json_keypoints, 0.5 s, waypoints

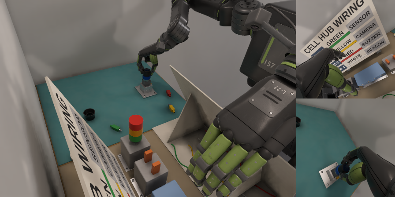R 329 -397 107, 1 1 -100, 54 -84 0, 21, tips 14 28 124, 24 63 125, 6 64 126, -10 43 56, -22 41 51. L 518 149 322, 0 0 -100, -100 0 0, 96, tips 15 12 123, 21 -106 124, 4 -106 125, -13 -107 122, -28 -104 102. Base. Camera 729 247 588, -42 -65 -64, -86 50 6
{"right": {"points": [327.8, -398.6, 226.9, 318.0, -380.3, 107.0, 340.1, -414.4, 106.9], "thumb": [14.2, 27.9, 124.3], "index": [24.3, 63.5, 125.1], "middle": [5.9, 63.6, 125.6], "ring": [-9.8, 42.6, 55.7], "little": [-21.9, 41.2, 51.1]}, "left": {"points": [518.4, 149.2, 442.5, 460.2, 149.3, 322.6, 576.2, 149.2, 322.4], "thumb": [15.0, 12.0, 123.1], "index": [21.1, -105.6, 124.2], "middle": [4.0, -106.2, 125.3], "ring": [-12.6, -106.9, 121.5], "little": [-28.1, -104.4, 102.2]}, "base": [0.0, 0.0, 0.000]}

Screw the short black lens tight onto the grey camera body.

{"right": {"points": [328.6, -397.1, 225.0, 332.2, -383.9, 105.1, 325.2, -409.1, 105.0], "thumb": [18.2, 49.9, 117.3], "index": [22.3, 52.5, 122.1], "middle": [5.4, 52.6, 121.1], "ring": [-9.9, 42.7, 55.4], "little": [-22.0, 42.2, 51.1]}, "left": {"points": [518.7, 149.1, 442.6, 460.5, 149.0, 322.7, 576.5, 149.0, 322.5]}, "base": [0.0, -0.1, 0.000]}
